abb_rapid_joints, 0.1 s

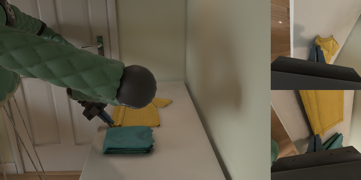R joints 72 13 -116 122 27 -102 39, 517 88 785, 63 -13 -77, 75 -15 64, 3. L joints 14 80 -52 126 20 -41 151, 584 428 787, 63 -12 -77, 75 -15 64, 4. Torso joints 724. Base. Camera 493 -974 1314, 13 93 -34, 99 -15 -5
T_ROB_R: MoveAbsJ [71.6,12.8,-116.0,121.9,26.8,-101.7,39.2], vmax, fine, tool0;
T_ROB_R: g_MoveTo 3.1;
T_ROB_L: MoveAbsJ [14.4,79.9,-51.9,126.5,20.1,-40.9,150.7], vmax, fine, tool0;
T_ROB_L: g_MoveTo 4.4;
Set_torso [724.1];
Set_base [0.0,0.0,0.0];

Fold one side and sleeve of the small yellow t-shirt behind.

T_ROB_R: MoveAbsJ [71.6,12.7,-116.2,121.9,26.6,-102.2,39.3], vmax, fine, tool0;
T_ROB_R: g_MoveTo 18.1;
T_ROB_L: MoveAbsJ [14.4,80.0,-51.9,126.5,20.3,-40.8,150.7], vmax, fine, tool0;
T_ROB_L: g_MoveTo 10.4;
